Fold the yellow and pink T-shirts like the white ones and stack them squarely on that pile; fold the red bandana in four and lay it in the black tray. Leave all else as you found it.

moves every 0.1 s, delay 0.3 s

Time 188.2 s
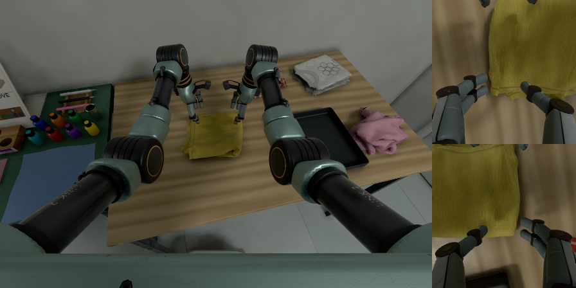C558 R516648375478597499501502600055t500463646i512536647m488536647e541597297 L480648375523597499500499400055t500537645i512464647m488464647e455596297 E500557

R500509498 L500510498
R500508498 L500508499
R500507499 L500507499
R500505498 L500505498
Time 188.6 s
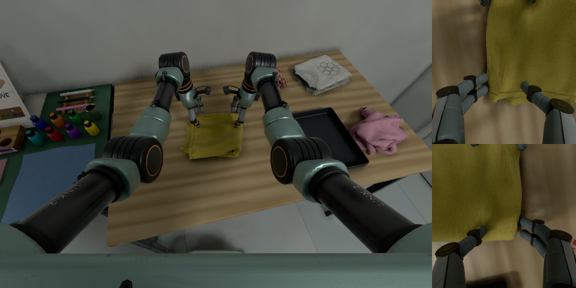C558 R516654376478597498500502600055t500463646i512536647m488536647e542597298 L480654375523597498500498400055t500537645i512464647m488464647e455596297 E500557

R500503498 L499503498
hold
R500500498
L500499498
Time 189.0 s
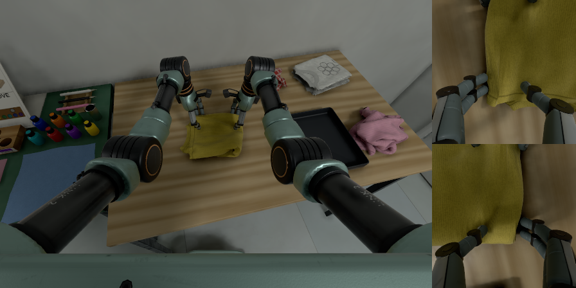C558 R516657375478597498500502600055t500463646i512536647m488536647e542597297 L480657375523597498500498400055t500537645i512464647m488464647e454596297 E500557

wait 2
Rt500501500i500499500m500499500 L500500498i500501500
R500500499t500506499i500496499m500496499 Lt500493499i500506499m500505499
Rt500515497i500489498m500489498 Lt500483497i500513498m500513498
R500500498t500523493i500482496m500482496 Lt500474493i500520496m500521496
Rt500521494i500483497m500483497 Lt500478494i500518496m500519496
